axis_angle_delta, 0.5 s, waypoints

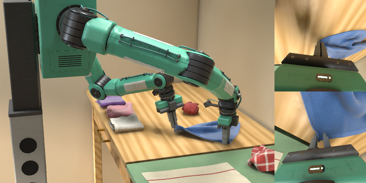R 669 -192 155, 5 6 -100, 67 73 7, 20. L 496 -43 184, 21 -14 -97, 98 9 20, 3. Base. Camera -103 -1572 846, 26 92 -30, 96 -27 0

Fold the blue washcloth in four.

right position: 0.4 0.6 -0.3; rotation: -0.96 -0.24 0.15 0.3; gripper: 0.9
left position: 0.0 0.0 0.0; rotation: -0.08 0.09 0.99 0.1; gripper: 0.3
base: 0.0 0.0 0.0
